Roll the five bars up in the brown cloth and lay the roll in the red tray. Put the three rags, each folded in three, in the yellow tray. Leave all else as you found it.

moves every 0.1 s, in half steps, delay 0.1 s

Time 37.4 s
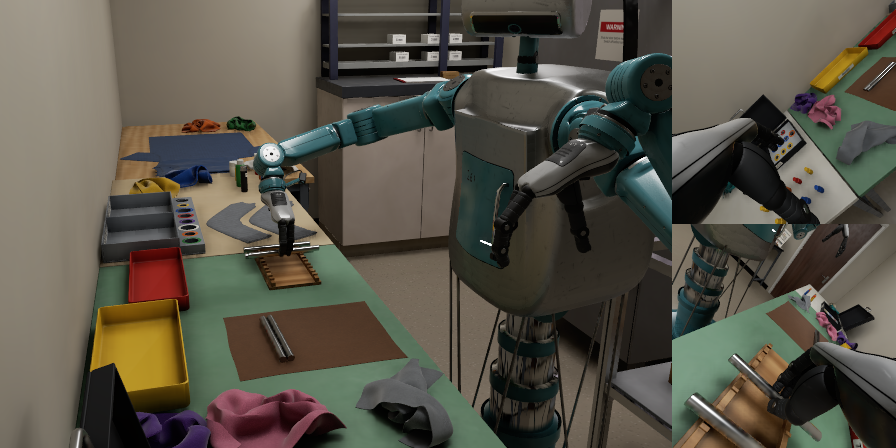C519 R469638617500600499524499403008t515532624i521555625m505556626e520574672 L561574440500600500596500528096t515512623i521394624m504394625e625585439

R503492444491528498500
R505498437489532498500
R506498433488534501500
R506500433488534501500
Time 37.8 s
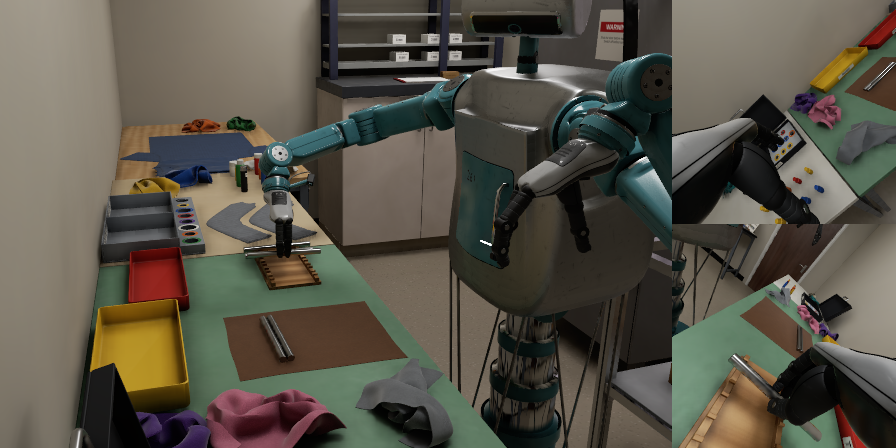C519 R470636606501600493505493400008t515532624i521555625m505556626e521575673 L561574440500600500596500528096t515512623i521394624m504394625e625585439

R507502435488534501500
R506502433488534503500e498500499
R506502433490534502500
R506500433491534504500
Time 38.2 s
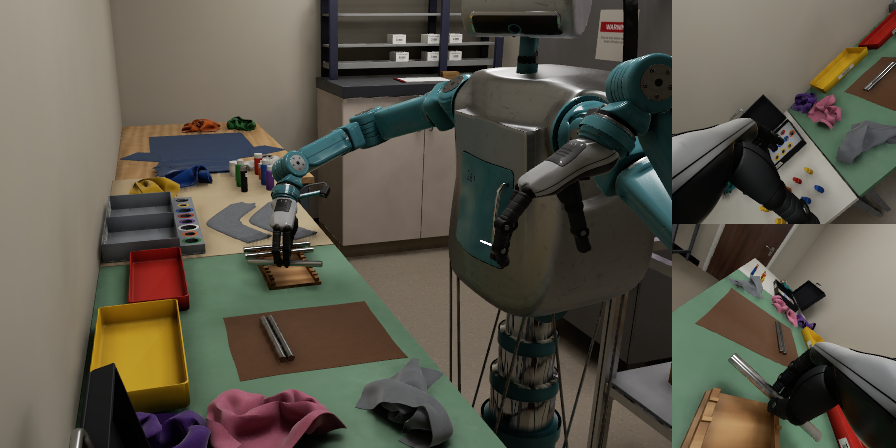C519 R471637591497599485479485403008t515532624i521555625m505556626e522576672 L561574440500600500596500528096t515512623i521394624m504394625e625585439

R508502432489534505500
R508500432489534505500
R510502432489534505500
R508500430489534507500
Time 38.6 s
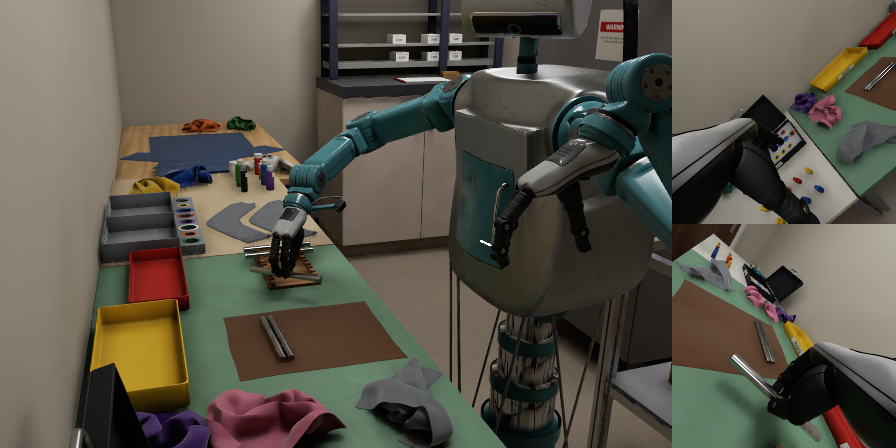C519 R472637576490597480457478413008t515532624i521555625m505556626e520580669 L561574440500600500596500528096t515512623i521394624m504394625e625585439

R506502433491534506500
R506502433492536508500
R506502433492536508500
R506502433492536508500
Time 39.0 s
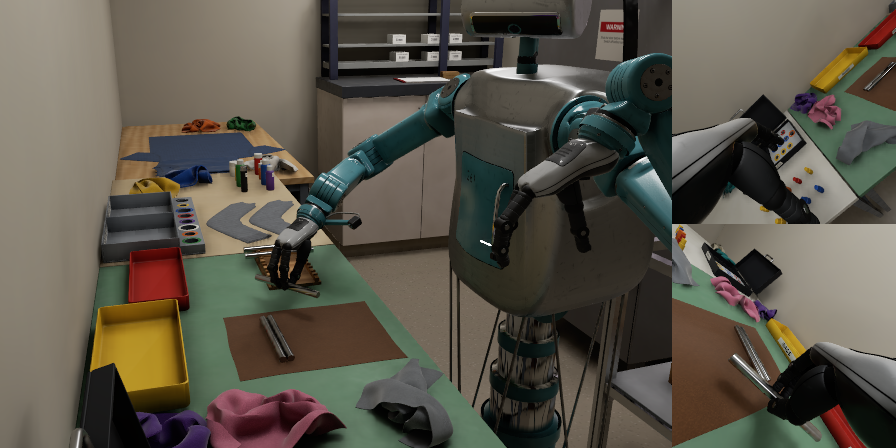C519 R473637561480595477438469428008t515532624i521555625m505556626e522595659 L561574440500600500596500528096t515512623i521394624m504394625e625585439

R506502431494536510500
R506504431494536510500
R508504432494536510500
R509504434496534509500
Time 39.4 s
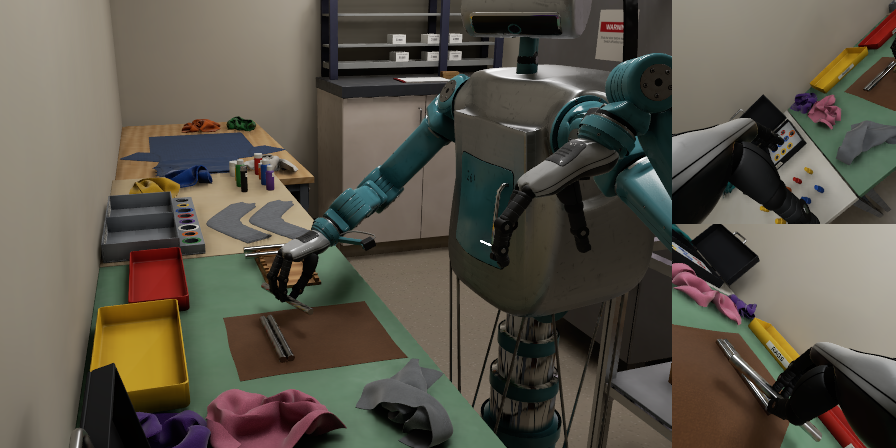C519 R474638546468592478424461448008t515532624i521555625m505556626e527611640 L561574440500600500596500528096t515512623i521394624m504394625e625585439

R508506438498532509500
R506512449498526507500e522518419
R505516462499520506500e516510439
R505522476501512504500e513506462
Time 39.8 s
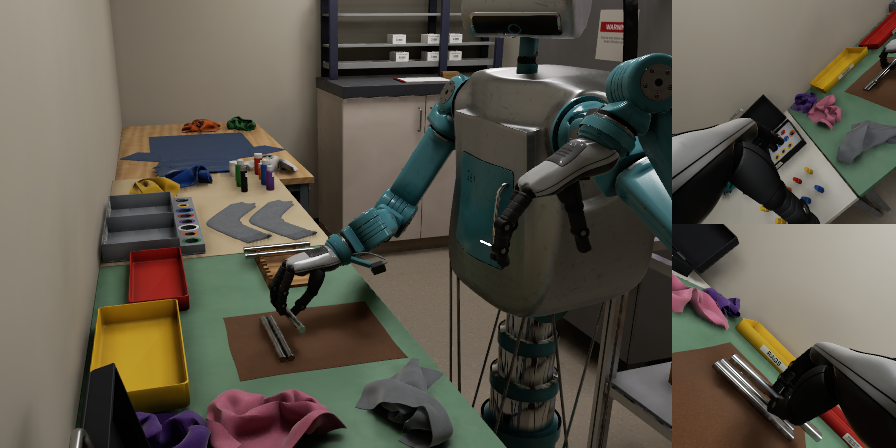C519 R475639533458589483417455468008t515532624i521555625m505556626e534618620 L561574440500600500596500528096t515512623i521394624m504394625e625585439

R503526487500506502500
R501526496
R502524500
R502516500
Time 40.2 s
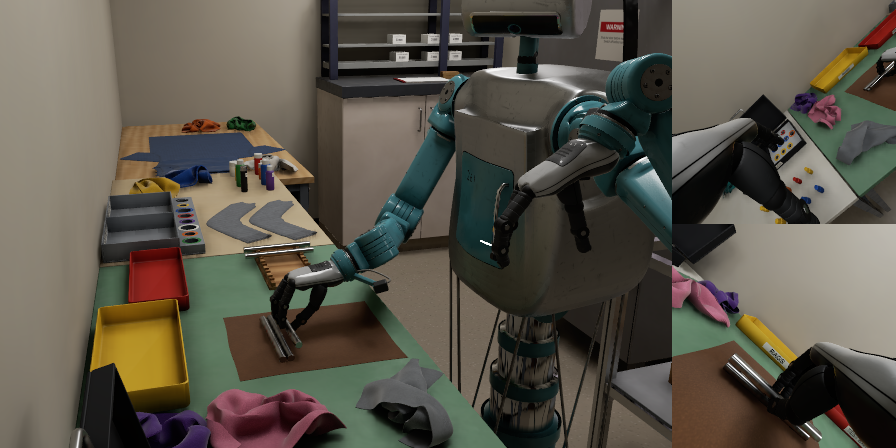C519 R476644530455588486416453473008t515532624i521555625m505556626e536619615 L561574440500600500596500528096t515512623i521394624m504394625e625585439

R500510500
hold
hold
Rt502516495i499491496m500494497
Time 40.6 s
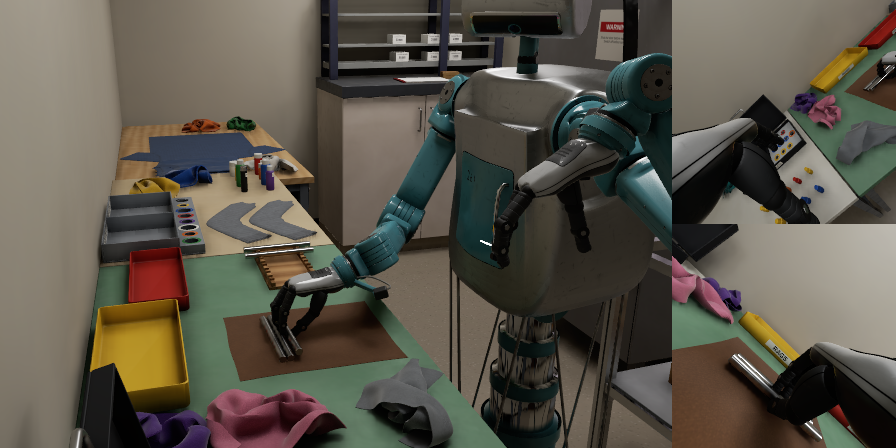C519 R476646530455588486416453473008t515532624i521555625m505555626e537620615 L561574440500600500596500528096t515512623i521394624m504394625e625585439

Rt500505499i500497499m500498499
Rt500499500i500501500m500501500
Rt500499500i500501500m500502500
Rt500499500i500502500m500502500
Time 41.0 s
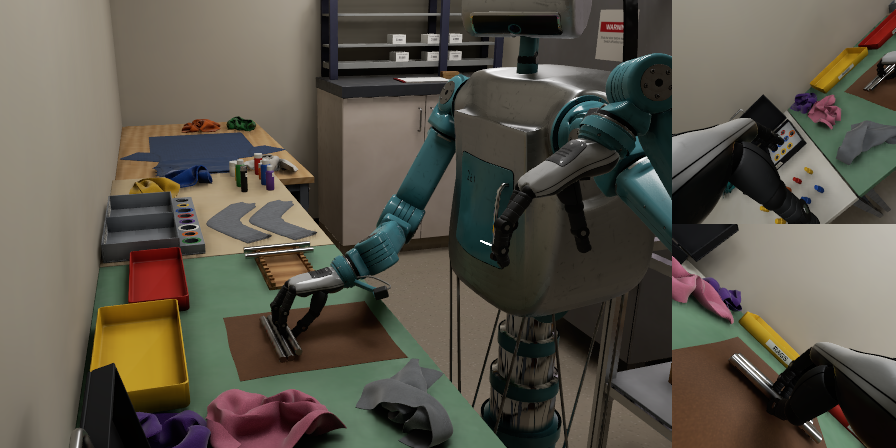C519 R476646530455588486416453473011t515530625i521556626m505556625e537620615 L561574440500600500596500528096t515512623i521394624m504394625e625585439

Rt500498500i500503500m500503500
Rt500496500i500507500m500506500
Rt500498500m500506500
Rt500499500
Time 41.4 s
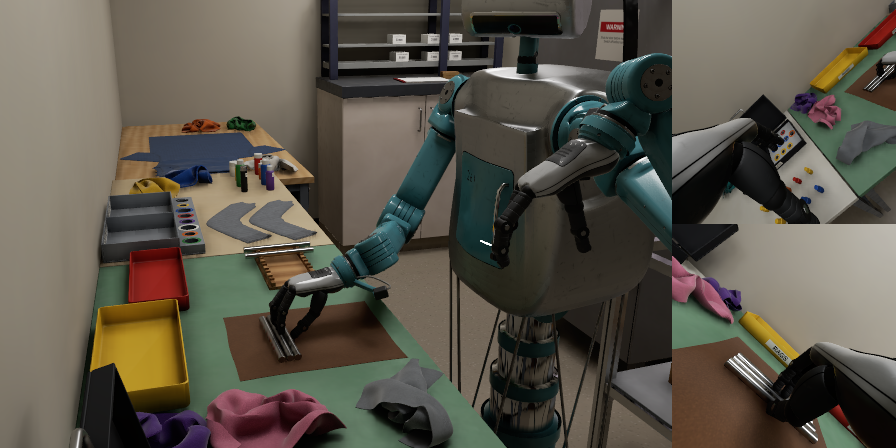C519 R476646530455588486416453473015t515529625i521559625m505559625e537620615 L561574440500600500596500528096t515512623i521394624m504394625e625585439

Rt500501500
hold
hold
R500496500i500501500m500501500
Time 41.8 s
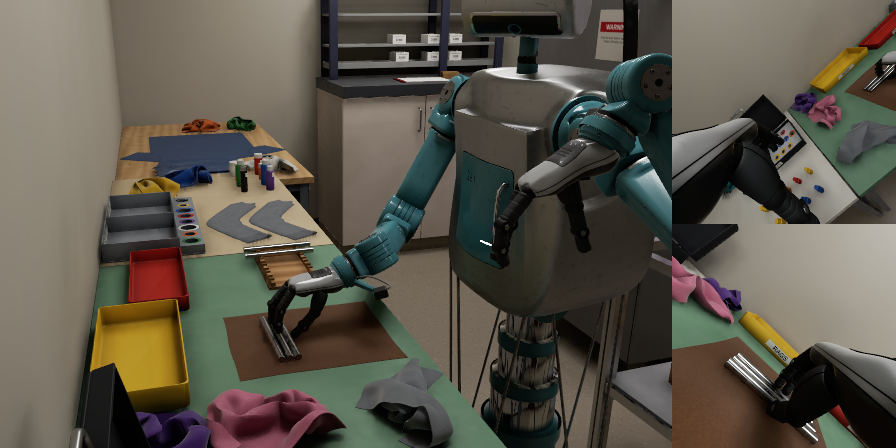C519 R476646530455588486416453473020t515529625i521563625m504564625e537620615 L561574440500600500596500528096t515512623i521394624m504394625e625585439

R500488502t500498500i500503500m500503500
R499470504500498500500i500503500
R499458513500496498500
R496458528501488496500t500496500i500504500m500504500
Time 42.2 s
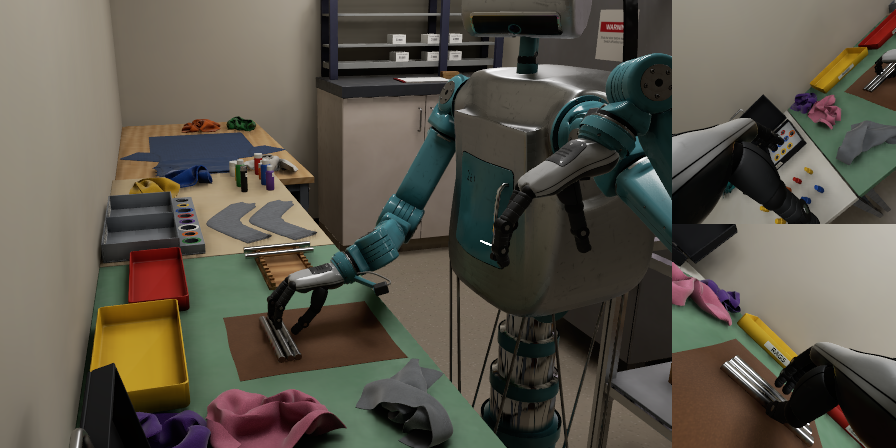C519 R476643530456588486416453472023t515528625i521566625m504566625e536620616 L561574440500600500596500528096t515512623i521394624m504394625e625585439

R492466545503480495500t500498500i500502500m500502500e470482565
R490478560504474493500t500497500i500503500m500503500e466474588
R488488571504470491500t500498500e469464604
R490494578506466490500e473452611
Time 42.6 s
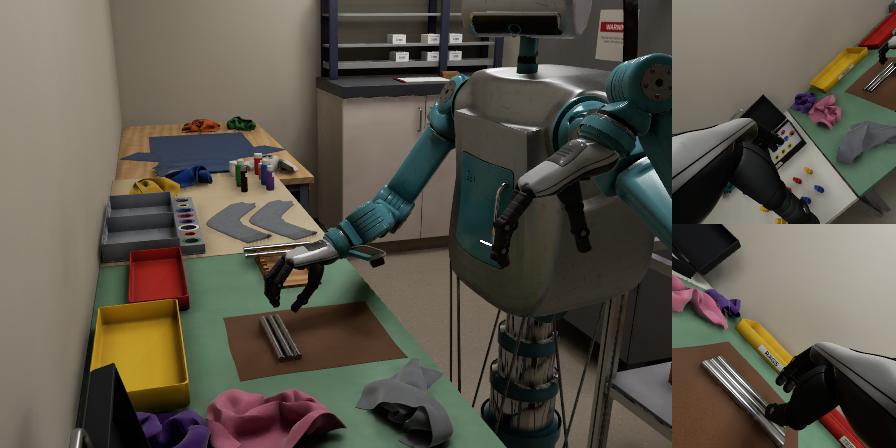C519 R475636539461590482419457461029t515525625i521569625m504569625e531616628 L561574440500600500596500528096t515512623i521394624m504394625e625585439

R491496580506464490500e475440611
R488498579506464490500e476430605
R488498579506464490500
R489500581508464490500
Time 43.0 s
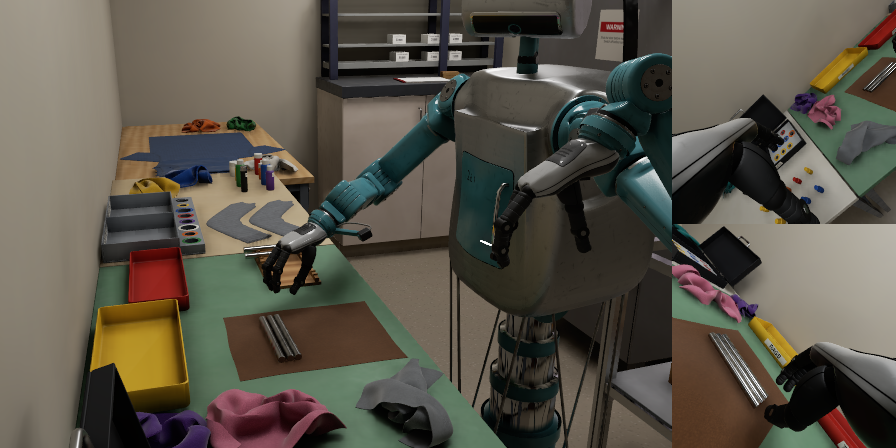C519 R473635556472593477429464439031t515524625i521570625m504570625e525604652 L561574440500600500596500528096t515512623i521394624m504394625e625585439

R489500581508464490500
R489500581508466492500
R488498579511466493500
R486500579511466493500
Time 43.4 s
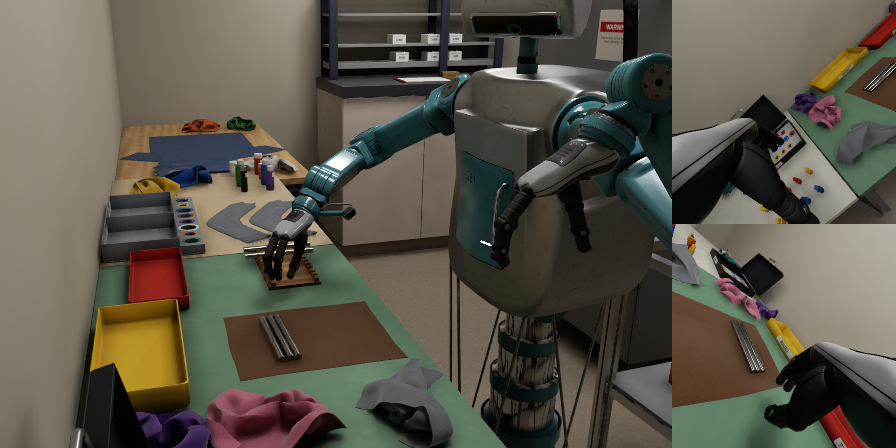C519 R471635573484596477446472420031t515524625i521570625m504570625e523585668 L561574440500600500596500528096t515512623i521394624m504394625e625585439

R486500579509466494500
R486498577509466494500
R490498577511466495500
R492498576512464497500
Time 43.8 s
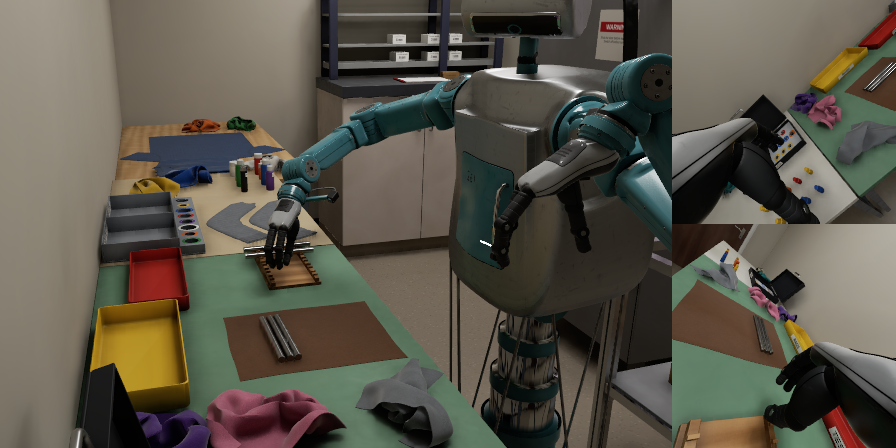C519 R469635590493598482467481408031t515524625i521570625m504570625e523574674 L561574440500600500596500528096t515512623i521394624m504394625e625585439

R492500578512464497500
R490498577510464498500
R490498577512464497500
R492500576512464499500
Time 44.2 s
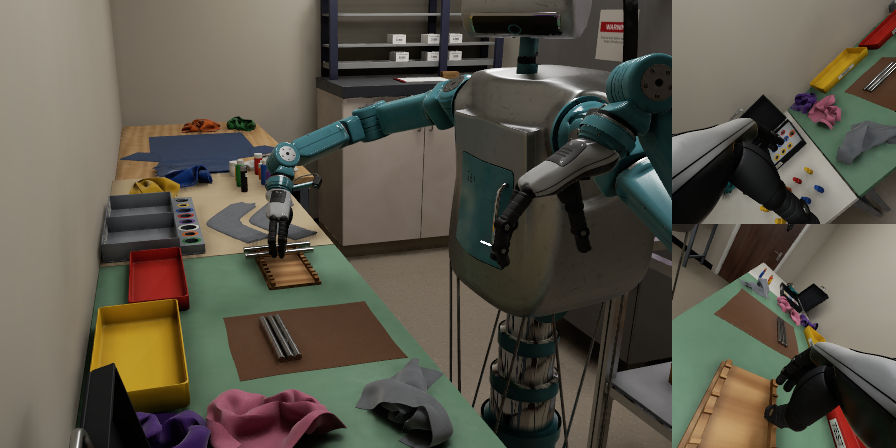C519 R467635607499599489492488401031t515524625i521570625m504570625e524573675 L561574440500600500596500528096t515512623i521394624m504394625e625585439

R491500574513464501500
R492504570513468501500
R493510563511472502500
R496522544508480500500e487500487
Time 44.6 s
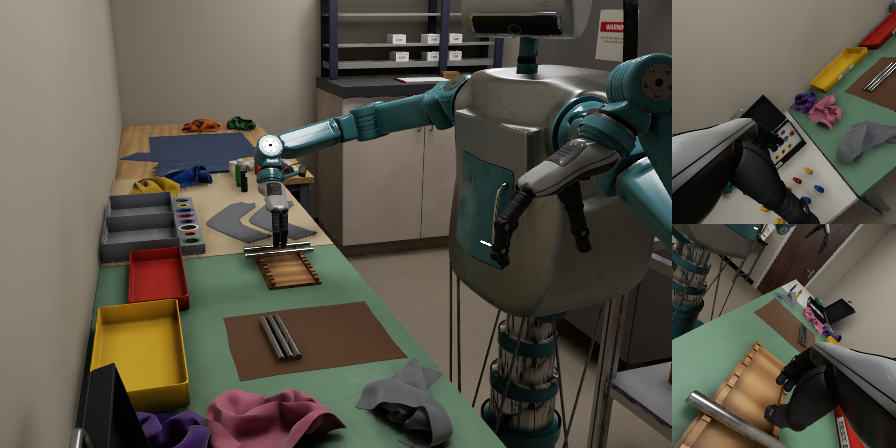C519 R466634624500600496517496402031t515524625i521570625m504570625e521572674 L561574440500600500596500528096t515512623i521394624m504394625e625585439

R498532525504488501500
R498540511
R500542502502498500500
R500528500
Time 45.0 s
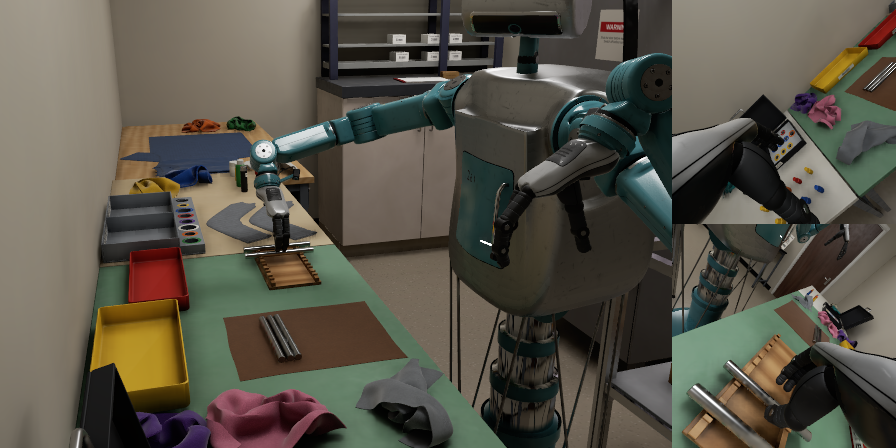C519 R465641630500600499528499404031t515524625i521570625m504570625e520574671 L561574440500600500596500528096t515512623i521394624m504394625e625585439

hold
R500502500
hold
Rt500503500i500497500m500497500
Rt500506500i500495500m500495500
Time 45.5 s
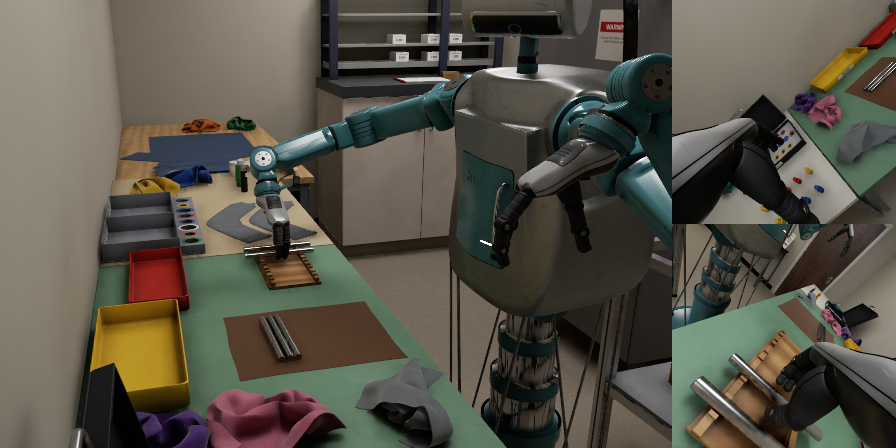C519 R465644630500600500528500404031t515524625i521570625m504570625e519575670 L561574440500600500596500528096t515512623i521394624m504394625e625585439

Ri500495500m500495500
Rt500505500i500495500m500495500
Rt500505500i500495500m500495500
Ri500495500m500495500
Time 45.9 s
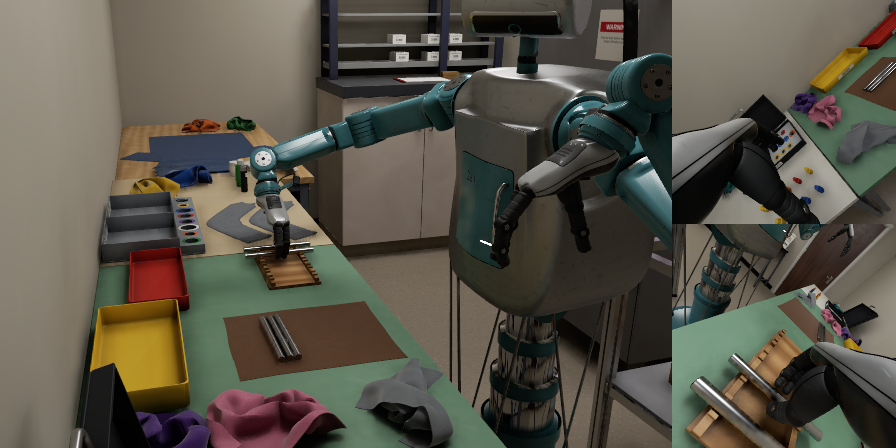C519 R465644630500600500528500404020t515529625i521565626m504565625e519575670 L561574440500600500596500528096t515512623i521394624m504394625e625585439

Rt500500499i500494500m500495500
Rt500499500i500494500m500495500
Ri500494500m500495500
Ri500500499m500494499
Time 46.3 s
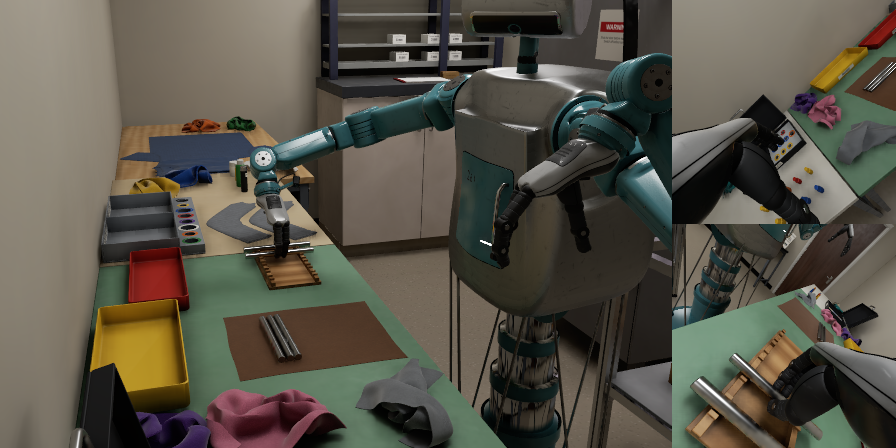C519 R465644630500600500528500404013t515531624i521558626m504559626e519575670 L561574440500600500596500528096t515512623i521394624m504394625e625585439

Rt500502499i500499499m500499499
Rt501510498i499494498m500499499
Rt501517495i499489497m500497498
Rt502521493i499486495m500493497
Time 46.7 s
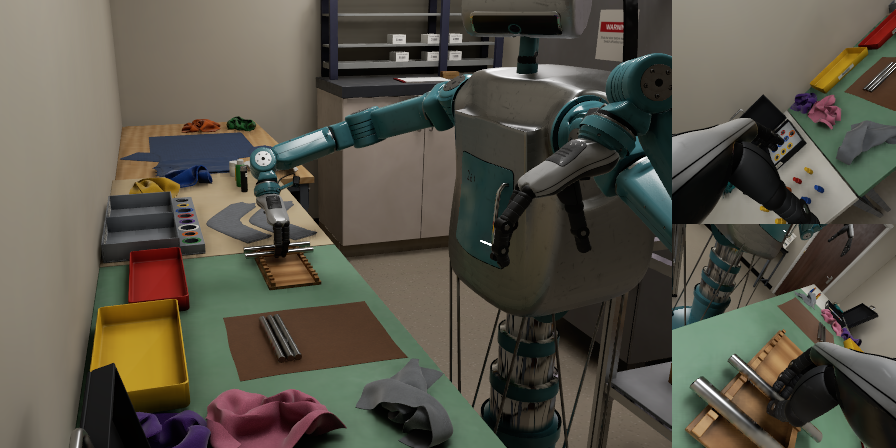C519 R465644630500600500528500404011t515531624i521556625m504557625e519575670 L561574440500600500596500528096t515512623i521394624m504394625e625585439

hold
Ri499486494m500493497
hold
hold
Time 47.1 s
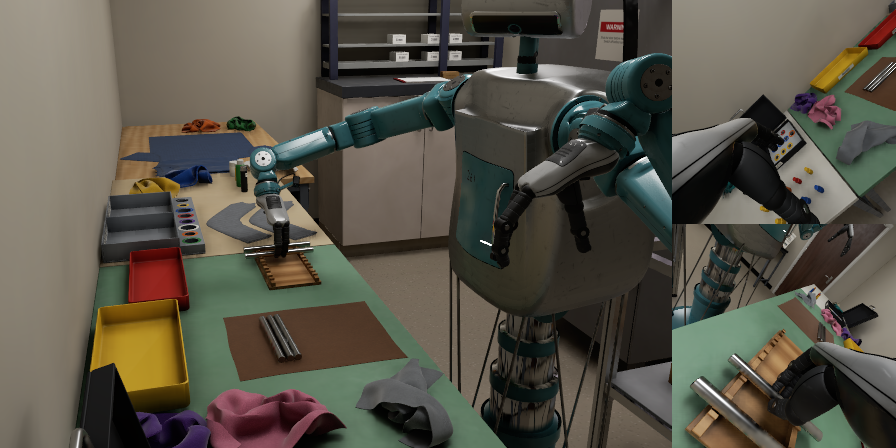C519 R465644630500600500528500404008t515532624i522555626m504556625e519575670 L561574440500600500596500528096t515512623i521394624m504394625e625585439

R500496500
R500488500
R500476498500502500500
R500466492500504500500
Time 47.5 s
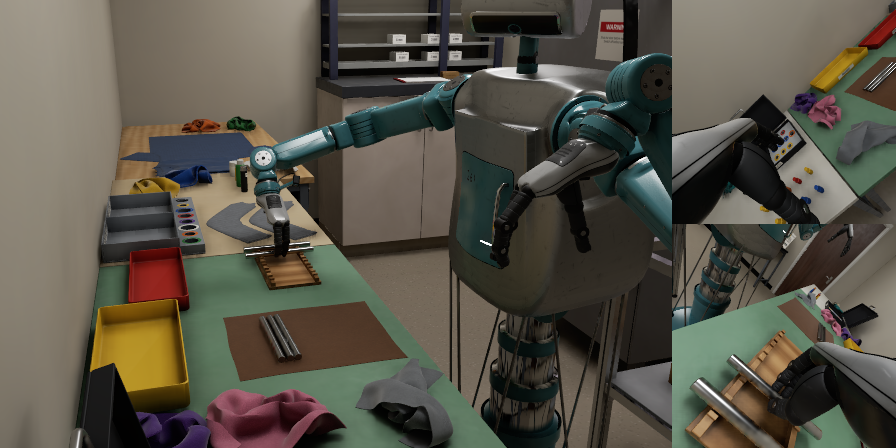C519 R465644630500600500528500404008t515532624i522555625m504556625e519575670 L561574440500600500596500528096t515512623i521394624m504394625e625585439

R501464477500510500500
R502470465500516500500
R502480448500522500500
R503490434500528500500
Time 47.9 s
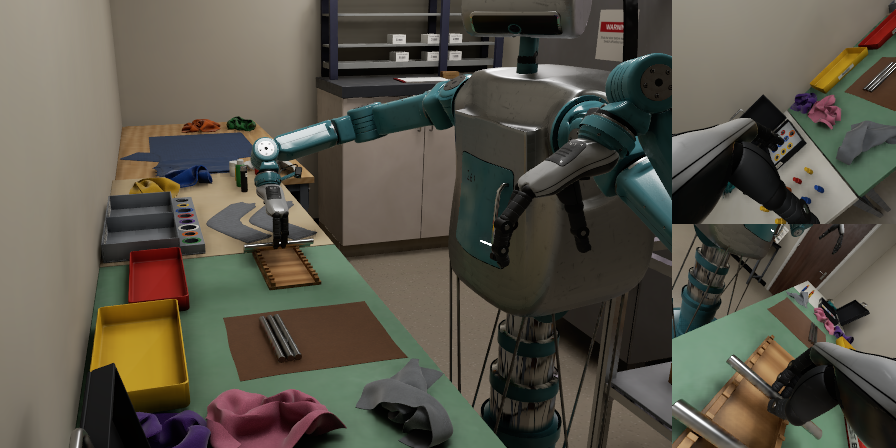C519 R465637626500600500521500402008t515532624i522555625m504556625e520572672 L561574440500600500596500528096t515512623i521394624m504394625e625585439

R505496425498532500500e500496502
R504498423498534500500e498496499
R504498421500536500500e492500494
R503500419500536500500e489504488
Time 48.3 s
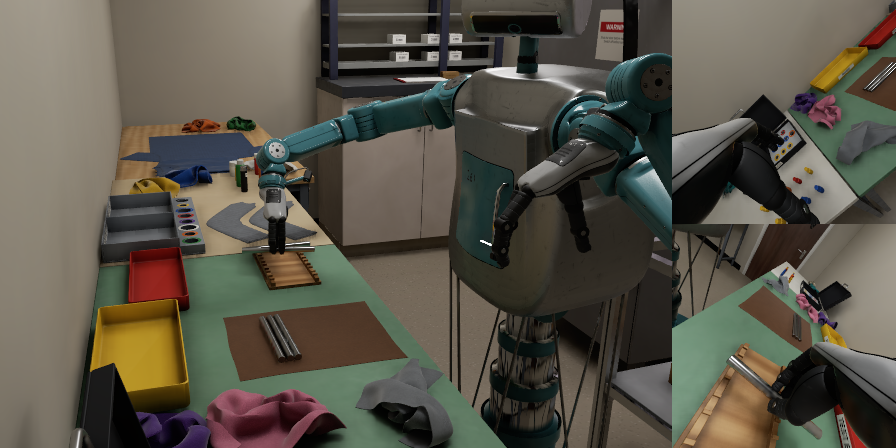C519 R466636611500600500498500400008t515532624i522555625m504556625e520572673 L561574440500600500596500528096t515512623i521394624m504394625e625585439

R503500419500534500500e486506483
R506498420498534500500e482506478
R506500420498536500500e479508474
R506500420500536500500e476510467
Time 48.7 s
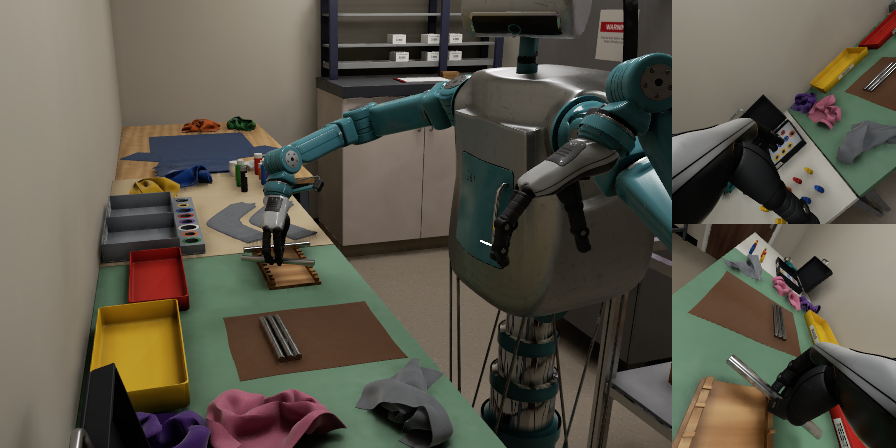C519 R467636593500600501473501404008t515532624i522555625m504556625e517573669 L561574440500600500596500528096t515512623i521394624m504394625e625585439

R505500419500534500500
R504500421498534500500
R504500421498536500500
R504498421500538500500
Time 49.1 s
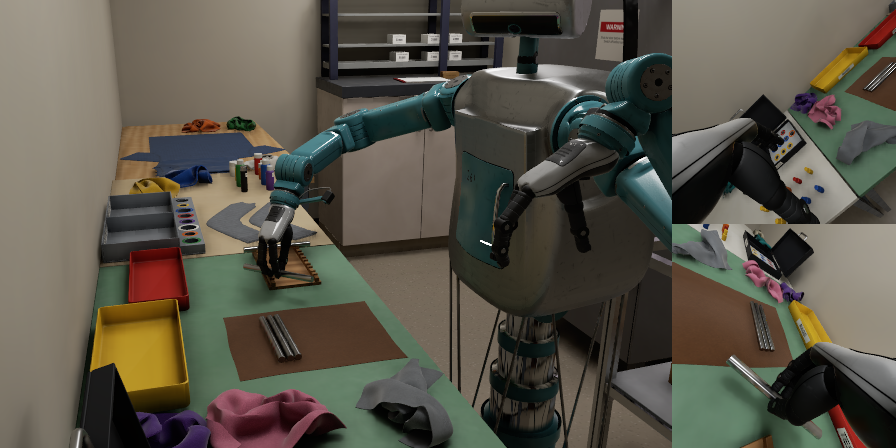C519 R468636576500600500449501414008t515532624i522555625m504556625e512577660 L561574440500600500596500528096t515512623i521394624m504394625e625585439

R505498419500536500500i497486494
R503498419500536502500
R504500421500536502500
R504500421498534500500
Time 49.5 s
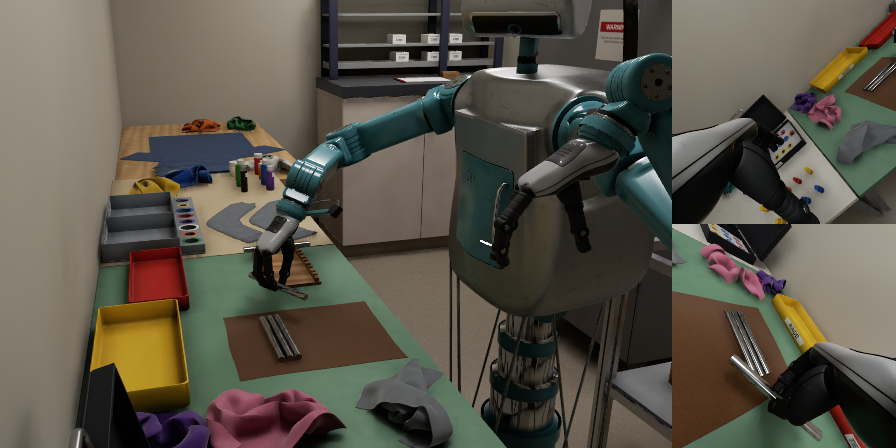C519 R468636559500600501428501431008t515532624i520555625m504556625e507583645 L561574440500600500596500528096t515512623i521394624m504394625e625585439

R506500420498534500500e489518410
R504500421500536500500e492512405
R505502425500534502500e498510404
R504504431500530502500
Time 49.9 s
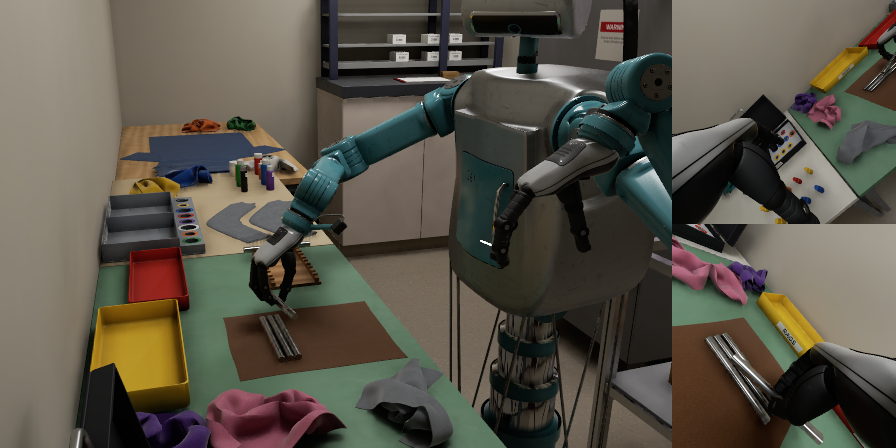C519 R469637542501600500412500452008t515532624i519555625m504555625e504588626 L561574440500600500596500528096t515512623i521394624m504394625e625585439

R504508448500522500500
R503514462500516500500
R501522479500510500500
R500526490
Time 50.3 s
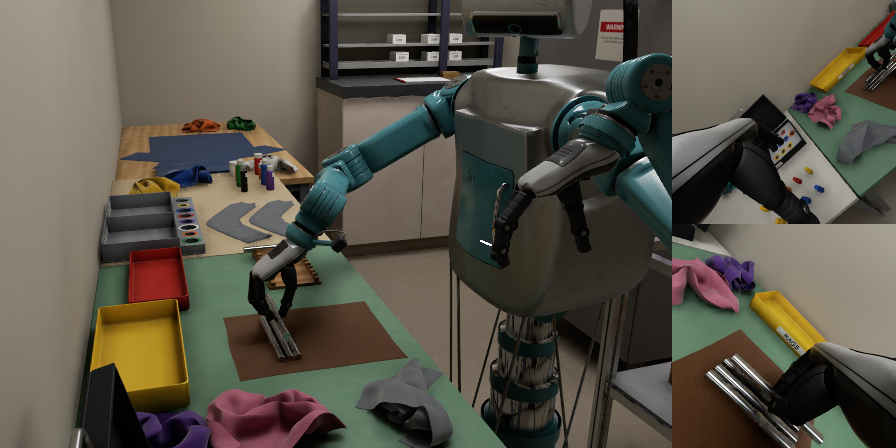C519 R470639530501600500405501468008t515532624i519555625m504555625e506590610 L561574440500600500596500528096t515512623i521394624m504394625e625585439

R501526498
R500522500
R500514500
R500508500
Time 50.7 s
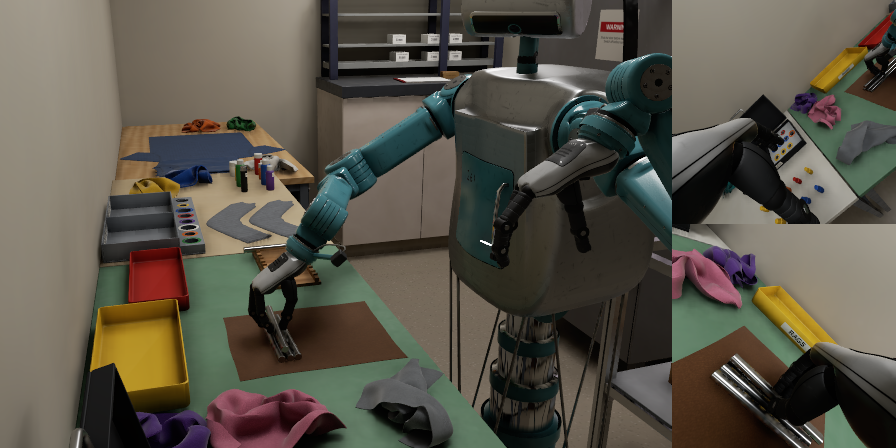C519 R470644528500600500405500470008t515532624i519555625m504555625e508592608 L561574440500600500596500528096t515512623i521394624m504394625e625585439

hold
hold
hold
hold
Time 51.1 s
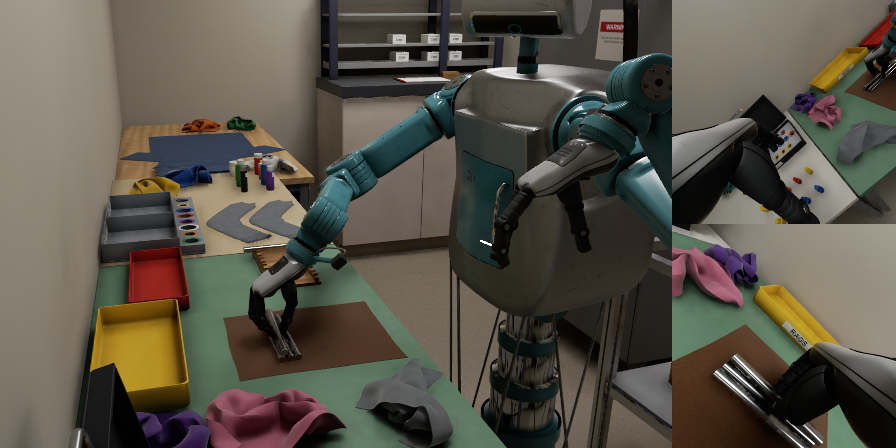C519 R470645528500600500405500470008t515532624i519555625m504555625e508592608 L561574440500600500596500528096t515512623i521394624m504394625e625585439

R498502500500496500500
R498502500500492500500
R498502500500494500500
R500502500500496500500
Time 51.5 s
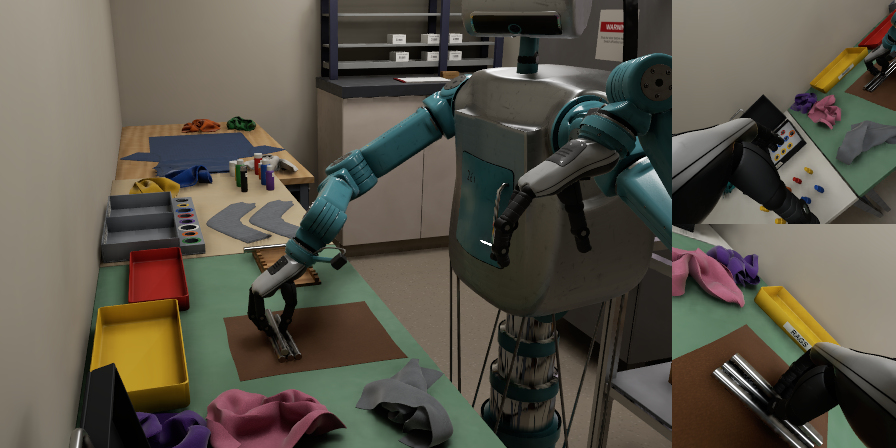C519 R469645528500600500406500467008t515532624i519555625m504555625e508592609 L561574440500600500596500528096t515512623i521394624m504394625e625585439

hold
hold
hold
Rt501511497i501493498m500497499
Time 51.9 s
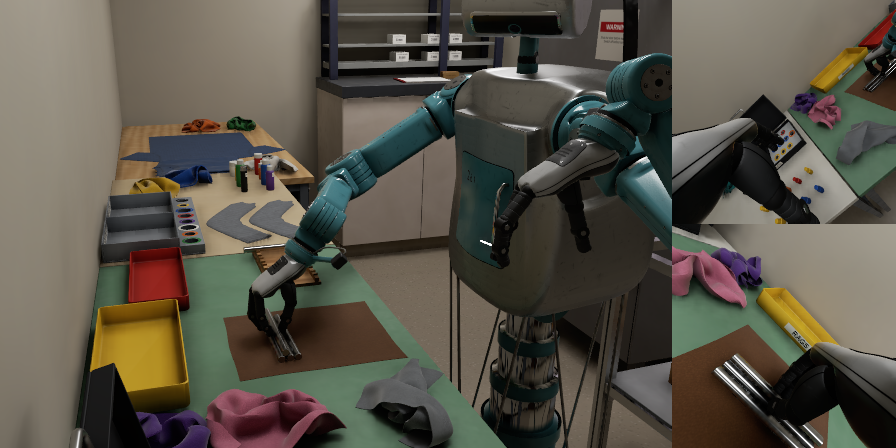C519 R469645528500600500406500465008t515532624i519555625m504555625e508592609 L561574440500600500596500528096t515512623i521394624m504394625e625585439

Rt500501500i500499500m500499500
Rt500499500i500501500m500501500
Rt500499500i499502500m500502500
R500504500t500498500i499502500m500503500
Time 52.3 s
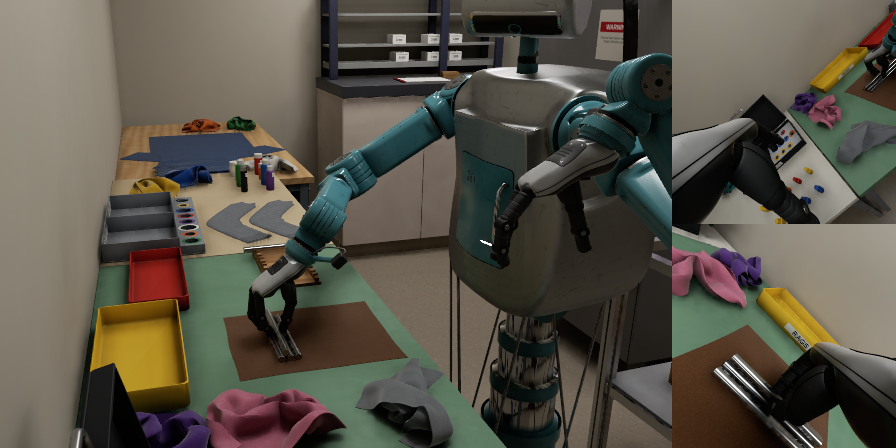C519 R469645528500600500406500465011t515530625i519556626m504555625e508592609 L561574440500600500596500528096t515512623i521394624m504394625e625585439

Rt500497500i499502500m500503500
Rt500496500i500502499m500503500
Rt500496500m500503500
Rt500496500
